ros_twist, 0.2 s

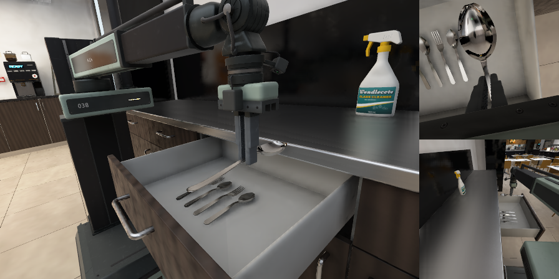R 801 142 195, 0 0 -100, 100 0 0, 9. Camera 1064 -141 350, -78 56 -28, 60 79 -8

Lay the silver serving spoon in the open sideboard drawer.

twist: {linear: {x: 0.001, y: 0.000, z: -0.099}, angular: {x: 0.00, y: 0.00, z: 0.00}}
gripper: {position: 0.000}
